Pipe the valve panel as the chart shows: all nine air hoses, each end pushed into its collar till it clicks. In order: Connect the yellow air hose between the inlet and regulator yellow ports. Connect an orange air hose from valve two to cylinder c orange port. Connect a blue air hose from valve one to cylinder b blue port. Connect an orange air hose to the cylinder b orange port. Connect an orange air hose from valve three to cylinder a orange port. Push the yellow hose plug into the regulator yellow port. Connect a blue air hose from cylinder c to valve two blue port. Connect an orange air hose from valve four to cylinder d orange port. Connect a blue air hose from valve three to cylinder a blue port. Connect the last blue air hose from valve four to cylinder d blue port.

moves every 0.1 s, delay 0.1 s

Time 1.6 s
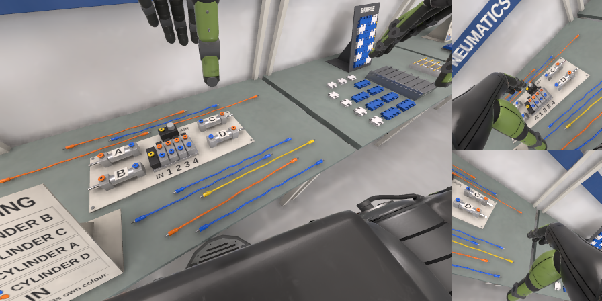C553 R578531322500600501470500595096t515488623i521606624m504606625r487607622l472604602e624546278 L491519300500600500529500404096t515512623i521394624m504394625r487393622l472396602e426497272 E483552

R499479498e500481500 L499479499e501479501
R499478499e500481500 L499478499e501479501
R499479499e500481500 L499480499e501479501
R499483499e501485500 L499484499e500481502
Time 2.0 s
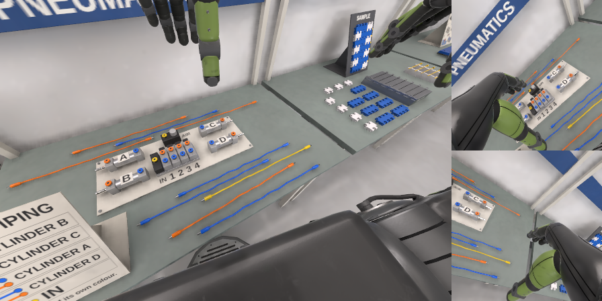C553 R578532322501600501470500595096t515488623i521606624m504606625r487607622l472604602e624545278 L491519300500600500529500404096t515512623i521394624m504394625r487393622l472396602e426496272 E483552

R499489499e501491500 L499490499e500486502
R499495499 L499495499
hold
hold
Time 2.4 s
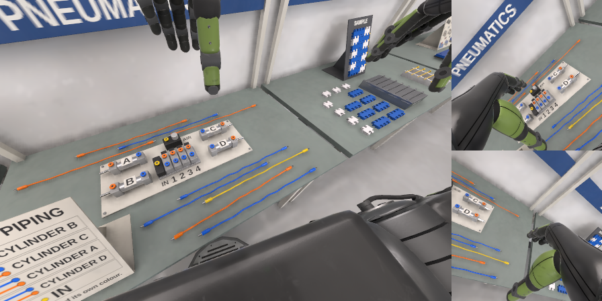C553 R578533322501600501470500595096t515488623i521606624m504606625r487607622l472604602e624547278 L491521301500600500529499404096t515512623i521394624m504394625r487393622l472396602e425497272 E483552

hold
hold
hold
Li499500500m500508500r500503501
Li497500500m500530494r500525500l501510505
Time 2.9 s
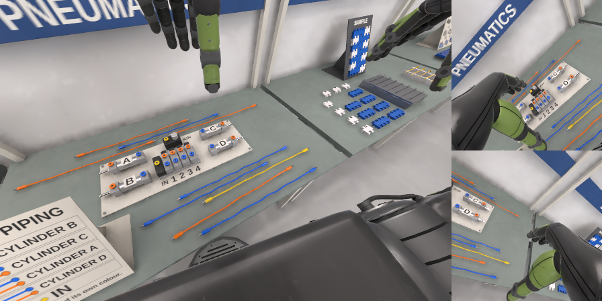C553 R578533322500600501470500595096t515488623i521606624m504606625r487607622l472604602e624546278 L491520300500600500529500404096t515512623i521394624m504394625r487393622l472396602e425497272 E483552

Li495500500m501553474r501555484l504540505
Li495500500m502551453r502559458l507562484
Lm502530457r502538446l506552457
Lr501513462l503525456
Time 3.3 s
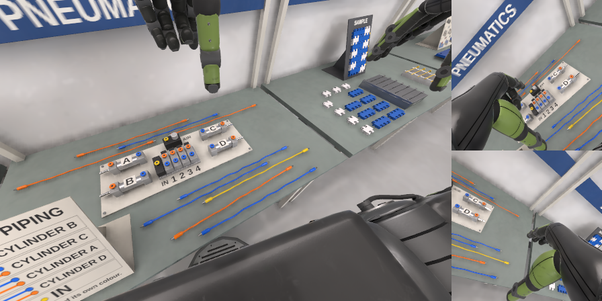C553 R578533322500600501470500595096t515488623i521606624m504606625r487607622l472604602e624546278 L491520300500600500529500404072t515512623i515395624m506455582r489458583l478458588e425497272 E483552

Ll500503475
Lm500501498r501500496l500500493
Ll501500498
Ll501500498
Ll501500498
